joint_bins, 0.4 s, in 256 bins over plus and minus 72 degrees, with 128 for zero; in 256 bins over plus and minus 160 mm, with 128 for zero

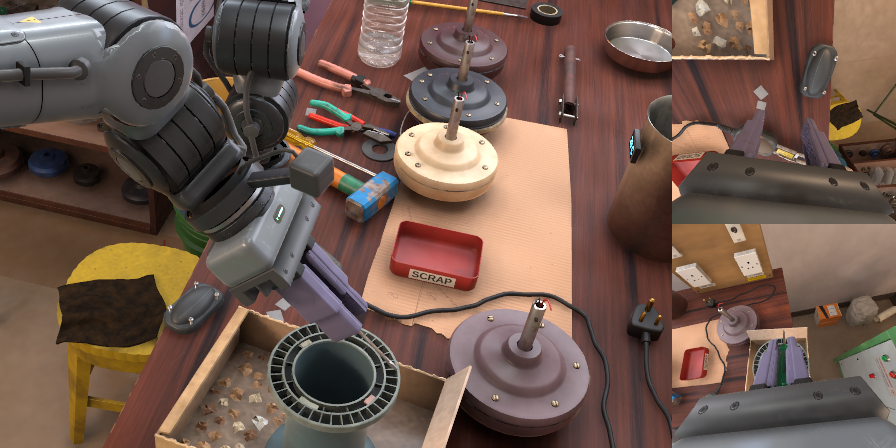R joints 109 54 -113 118 -54 -34 -34, 587 -251 266, 71 0 -70, 0 -100 0, 13. L joints 93 4 -116 89 -64 3 -113, 443 -8 73, 0 0 -100, -95 31 0, 53. Torso joints 489. Camera 642 -720 782, -11 74 -66, 97 23 9

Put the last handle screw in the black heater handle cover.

122 131 125 149 146 114 116 1 122 136 137 118 120 125 181 162 127
